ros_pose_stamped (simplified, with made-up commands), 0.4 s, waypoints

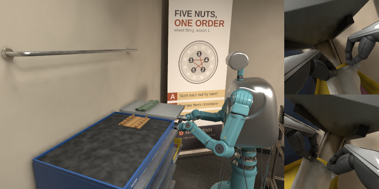R 554 -2 788, 43 42 -80, 88 1 47, 0, tips 13 46 122, 20 52 125, 4 54 125. L 553 68 788, 43 -42 -80, -88 0 -47, 0, tips 17 -42 124, 20 -56 126, 5 -53 126. Base. Camera 181 1424 1439, 40 -88 -24, -91 -42 -1
right_pose: {position: {x: 0.5542, y: -0.0021, z: 0.7881}, orientation: {x: 0.630, y: 0.709, z: 0.316, w: 0.019}}
right_gripper: {position: 0.0000}
right_thumb: {thumb_x: 0.0127, thumb_y: 0.0462, thumb_z: 0.1224}
right_index: {index_x: 0.0196, index_y: 0.0520, index_z: 0.1246}
right_middle: {middle_x: 0.0043, middle_y: 0.0540, middle_z: 0.1247}
left_pose: {position: {x: 0.5534, y: 0.0683, z: 0.7879}, orientation: {x: -0.632, y: 0.707, z: -0.316, w: 0.021}}
left_gripper: {position: 0.0000}
left_thumb: {thumb_x: 0.0166, thumb_y: -0.0421, thumb_z: 0.1238}
left_index: {index_x: 0.0201, index_y: -0.0558, index_z: 0.1262}
left_middle: {middle_x: 0.0051, middle_y: -0.0529, middle_z: 0.1259}
base: {forward: 0.0000, left: 0.0000, turn_left: 0.000}

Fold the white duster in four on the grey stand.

right_pose: {position: {x: 0.5946, y: -0.0037, z: 0.7814}, orientation: {x: 0.623, y: 0.708, z: 0.330, w: 0.037}}
right_thumb: {thumb_x: 0.0175, thumb_y: 0.0639, thumb_z: 0.1143}
right_index: {index_x: 0.0198, index_y: 0.0395, index_z: 0.1188}
right_middle: {middle_x: 0.0050, middle_y: 0.0468, middle_z: 0.1211}
left_pose: {position: {x: 0.5940, y: 0.0708, z: 0.7824}, orientation: {x: -0.627, y: 0.704, z: -0.331, w: 0.039}}
left_thumb: {thumb_x: 0.0185, thumb_y: -0.0648, thumb_z: 0.1139}
left_index: {index_x: 0.0195, index_y: -0.0364, index_z: 0.1182}
left_middle: {middle_x: 0.0048, middle_y: -0.0437, middle_z: 0.1216}
